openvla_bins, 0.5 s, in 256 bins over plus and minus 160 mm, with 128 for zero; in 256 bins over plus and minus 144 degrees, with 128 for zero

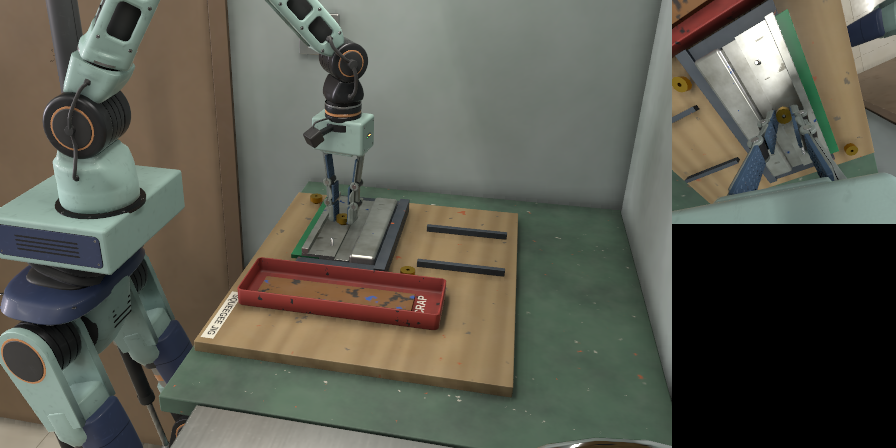R 13 -25 1334, 0 89 45, -92 -18 36, 23. Base. Camera 644, 0 -90 -44

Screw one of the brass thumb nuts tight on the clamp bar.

128 128 128 128 178 153 27 128 128 128
